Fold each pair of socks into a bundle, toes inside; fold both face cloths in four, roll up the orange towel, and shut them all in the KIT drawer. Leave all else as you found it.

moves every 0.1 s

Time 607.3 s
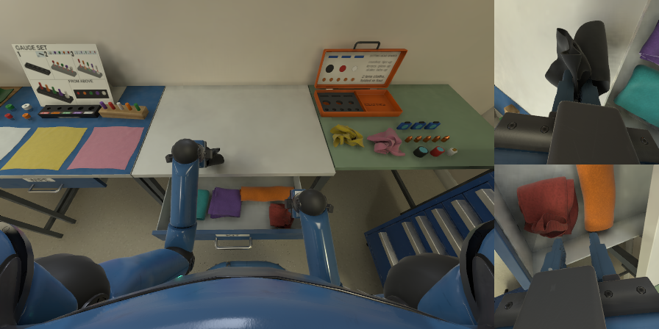C556 R543675320500594535499465594036e556651227 L456653363500583555500555417013e448650266 E500556

R500497504502500500500
hold
hold
hold
L502499499
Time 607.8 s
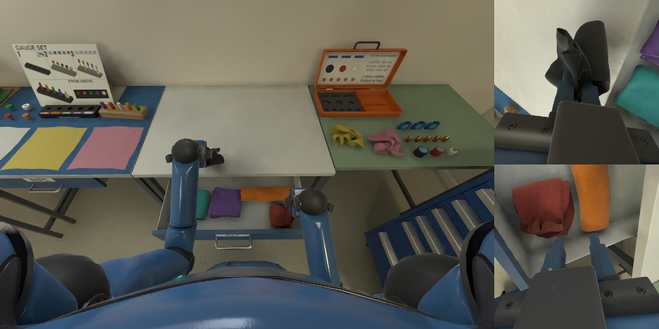C556 R543674321500593537499463593036e556651227 L456653363500583555500555417013e448650266 E500556

R501499500501500500500 L504499497
R501498501 L507500495
R502498501 L510500493
R503498501501500500500 L514501490
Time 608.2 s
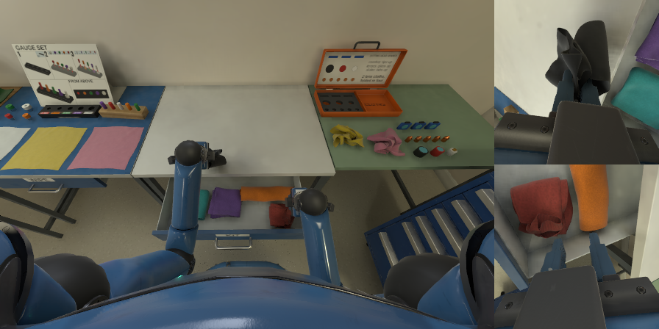C556 R544673321500593538499462593036e556651227 L459653361500583555500555417013e448650265 E500556

R503497502 L518502487
R503497502501500500500 L520502485
R503497502502500500500 L521502485
R504497502 L521504485
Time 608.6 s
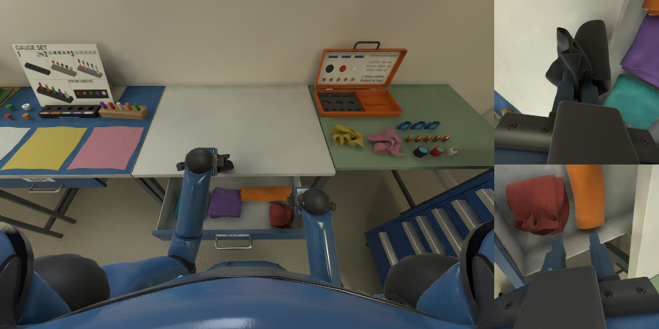C556 R545672322500592539499461592036e555651227 L466653356500583556500556417013e450651260 E500556

R504496502501500500500 L521504485
R503496503502500500500 L521504484
R503497502502500500500 L521505484
R504497502 L521506484
